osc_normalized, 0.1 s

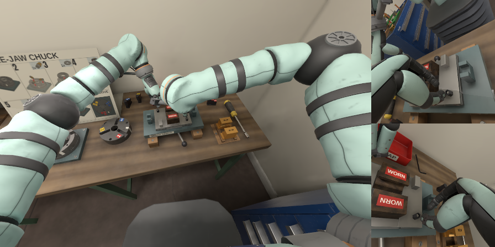R 476 -49 122, 0 0 -100, 90 -43 0, 3, tips 13 27 103, 14 50 103, 5 37 62. L 534 74 121, 0 0 -100, 78 62 -1, 3, tips 13 -27 103, 14 -50 103, 5 -37 62. Base. Camera 158 -7 488, 59 -7 -80, -9 -100 2

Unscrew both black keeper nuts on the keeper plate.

[-0.002, 0.001, -0.013, -0.003, 0.001, -0.023, 0.65, 0.000, 0.000, 0.000, 0.000, 0.000, 0.000, 0.000, 0.000, 0.000, -0.001, -0.003, -0.011, -0.003, 0.005, -0.022, 0.67, 0.000, 0.000, 0.000, 0.000, 0.000, 0.000, 0.000, 0.000, 0.000, 0.000, 0.000, 0.000]
